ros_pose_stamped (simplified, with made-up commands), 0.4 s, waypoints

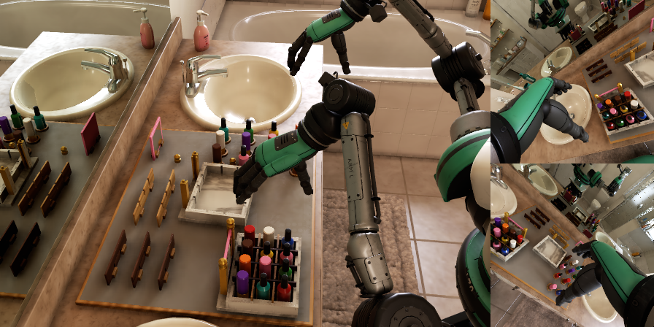R 374 -428 396, 0 -1 -100, 100 0 0, 96, tips 15 -12 123, 21 106 124, 4 106 125, -13 107 122, -28 104 102. L 485 -82 354, 0 -1 -100, -100 0 0, 96, tips 15 12 123, 21 -106 124, 4 -106 125, -13 -107 122, -28 -104 102. Base. Camera 528 596 972, 1 -77 -64, -100 -1 -1
right_pose: {position: {x: 0.3743, y: -0.4279, z: 0.3962}, orientation: {x: 0.707, y: 0.707, z: -0.002, w: 0.004}}
right_gripper: {position: 0.0960}
right_thumb: {thumb_x: 0.0150, thumb_y: -0.0120, thumb_z: 0.1231}
right_index: {index_x: 0.0211, index_y: 0.1056, index_z: 0.1242}
right_middle: {middle_x: 0.0040, middle_y: 0.1063, middle_z: 0.1253}
right_ring: {ring_x: -0.0125, ring_y: 0.1067, ring_z: 0.1216}
right_little: {little_x: -0.0281, little_y: 0.1044, little_z: 0.1022}
left_pose: {position: {x: 0.4852, y: -0.0820, z: 0.3544}, orientation: {x: 0.707, y: -0.707, z: 0.005, w: 0.003}}
left_gripper: {position: 0.0960}
left_thumb: {thumb_x: 0.0151, thumb_y: 0.0120, thumb_z: 0.1231}
left_index: {index_x: 0.0211, index_y: -0.1057, index_z: 0.1242}
left_middle: {middle_x: 0.0040, middle_y: -0.1062, middle_z: 0.1253}
left_ring: {ring_x: -0.0125, ring_y: -0.1069, ring_z: 0.1216}
left_little: {little_x: -0.0281, little_y: -0.1044, little_z: 0.1022}
base: {forward: 0.0000, left: 0.0000, turn_left: 0.000}

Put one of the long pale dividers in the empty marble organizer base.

right_pose: {position: {x: 0.3783, y: -0.4366, z: 0.3916}, orientation: {x: 0.707, y: 0.707, z: 0.000, w: -0.001}}
right_thumb: {thumb_x: 0.0149, thumb_y: -0.0120, thumb_z: 0.1231}
left_pose: {position: {x: 0.4889, y: -0.0902, z: 0.3522}, orientation: {x: 0.707, y: -0.708, z: 0.000, w: 0.001}}
base: {forward: 0.0351, left: -0.0896, turn_left: -0.080}
